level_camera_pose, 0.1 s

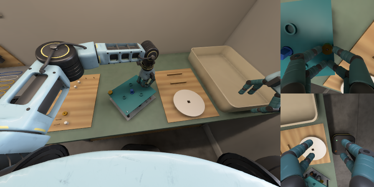R 430 313 173, 1 100 0, -3 0 -100, 63, tips 19 -40 131, 19 40 131, -19 40 131, -19 -40 131. L 35 456 369, -1 100 0, 81 0 58, 19, tips 18 17 131, 19 -18 131, -19 -6 127, -19 7 127. Base. Camera 1351, 0 84 55, 100 0 0
R608578293501600500497500400063t500500500i500500500m500500500r500500500 L509614342499600500581500558019t500500500i500500500m500500500r500500500 B500500500

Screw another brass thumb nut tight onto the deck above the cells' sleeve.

R608578293501600500497500400064t500499500m500501501 L506614342500600500600500497004t500491496i500515494m500503499r500498499
